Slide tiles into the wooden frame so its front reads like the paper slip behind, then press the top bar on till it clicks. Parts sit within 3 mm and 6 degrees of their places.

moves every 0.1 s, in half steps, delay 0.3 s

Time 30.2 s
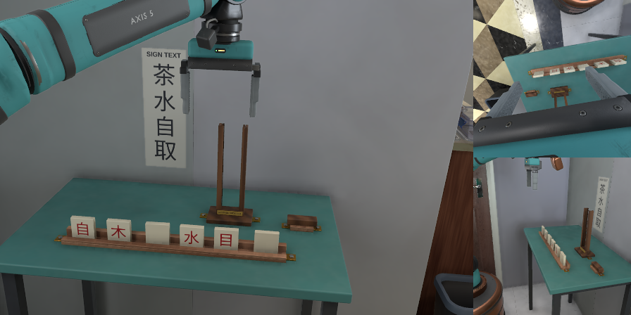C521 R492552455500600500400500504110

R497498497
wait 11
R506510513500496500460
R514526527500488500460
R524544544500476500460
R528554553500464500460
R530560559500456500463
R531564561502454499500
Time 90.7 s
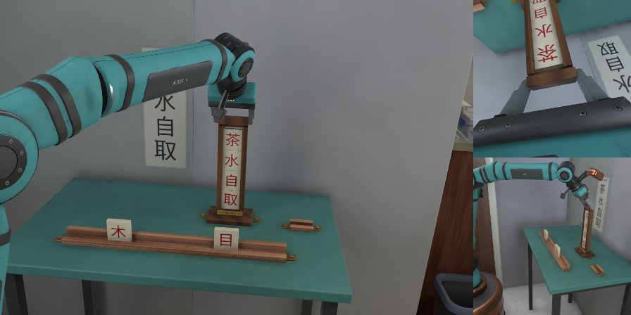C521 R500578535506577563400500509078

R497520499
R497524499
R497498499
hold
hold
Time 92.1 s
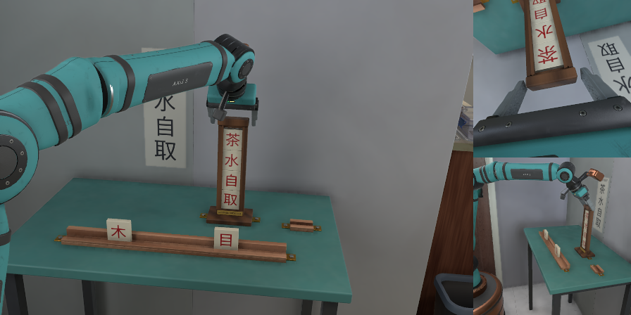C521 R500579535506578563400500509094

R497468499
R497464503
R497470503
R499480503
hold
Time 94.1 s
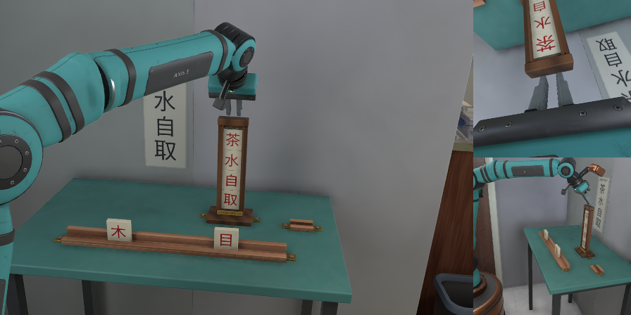C521 R500573536506578563400500509016

R497508499
R497510497
R497510497
R497514497
R499518498
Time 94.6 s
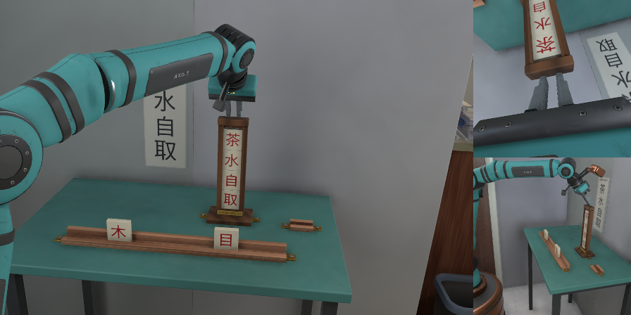C521 R500574536506578563400500509016

R499522498
R497528499
R497532499
R497536499
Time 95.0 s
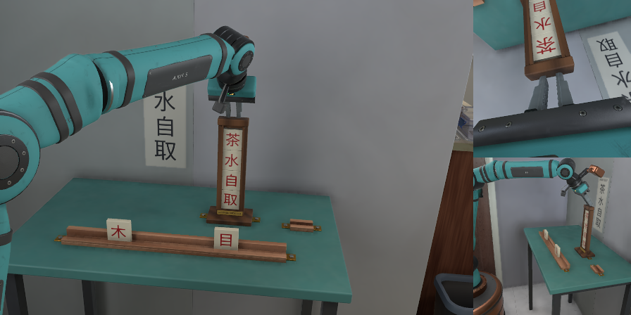C521 R500574536506577564400500510016

R497542499494500501500
R497546499
R497550499
R499498498500500500500
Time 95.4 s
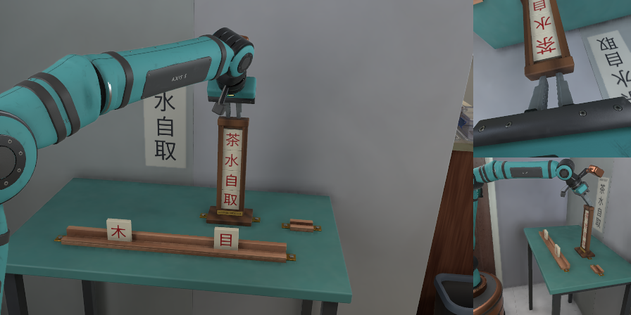C521 R500574536507575565400501510016

hold
hold
hold
hold
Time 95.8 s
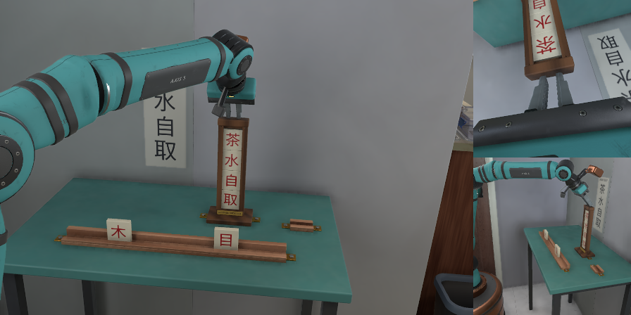C521 R500574536507574567400501510016

hold
R496484486498500501540
R494466472498500501540
R493446444500500500540
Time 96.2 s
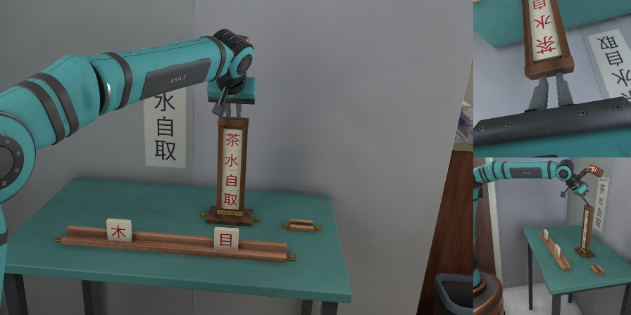C521 R500574536507575566400501510016

R491434419499500498522
R490434402
R487444401
R488458413500500500500
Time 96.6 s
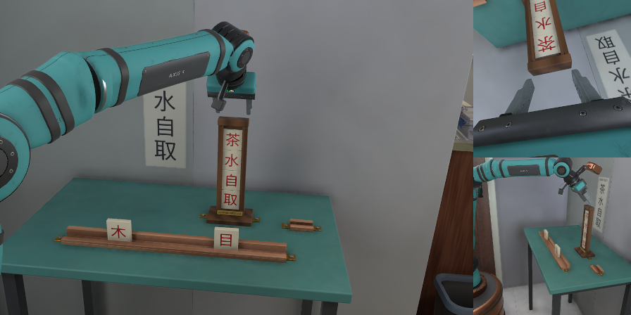C521 R499568529507575566400501510070

R491470434
R493482459
hold
R499496492
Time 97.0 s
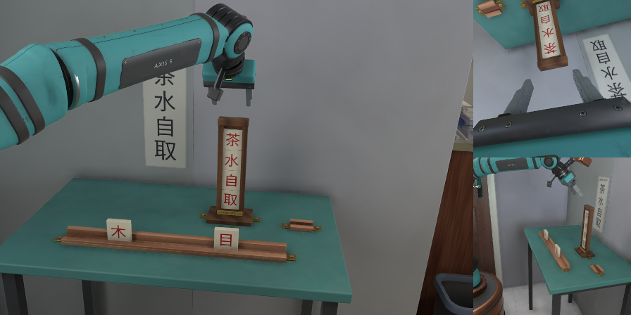C521 R498560515507575566400501510070

hold
hold
hold
hold
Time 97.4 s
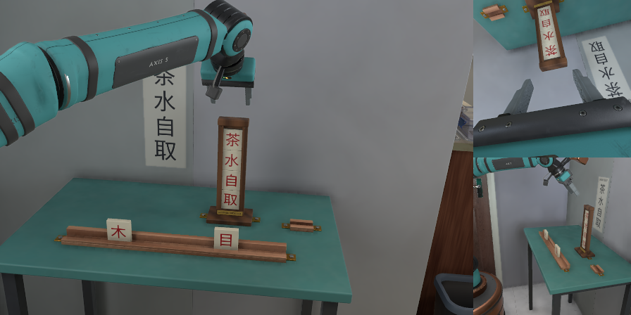C521 R498559512507575566400501510070

hold
hold
hold
hold
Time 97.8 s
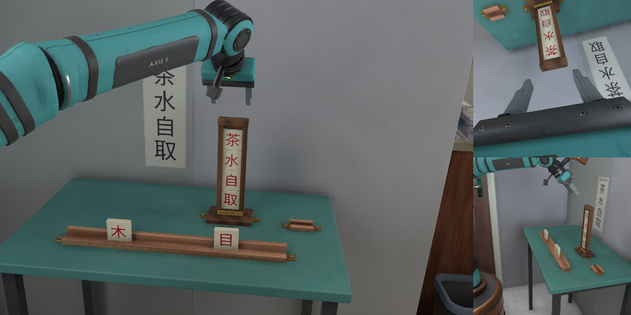C521 R498559512507575565400501510070

hold
hold
hold
hold
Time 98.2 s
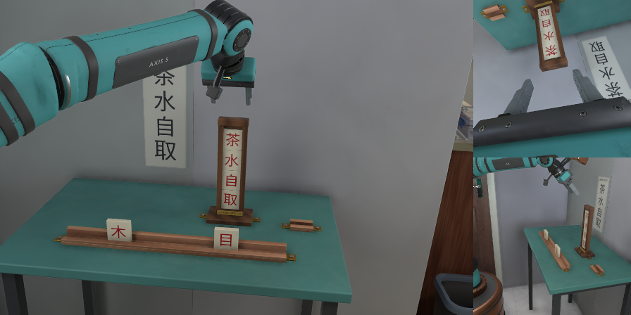C521 R498559512507575565400501510070

done
